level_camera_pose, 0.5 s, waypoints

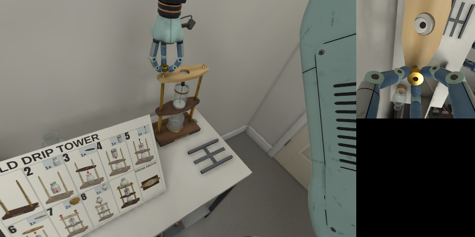R -5 296 506, 0 100 0, 21 0 -98, 22, tips 0 -19 146, 16 9 146, -17 10 146. Base. Camera 657, 9 72 68, 99 -13 0
R499574377500600500521500402022t500500500i500500500m500500500 B500500500

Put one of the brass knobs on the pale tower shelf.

R499575377500600500520500402008t500511496i485492492m515491492
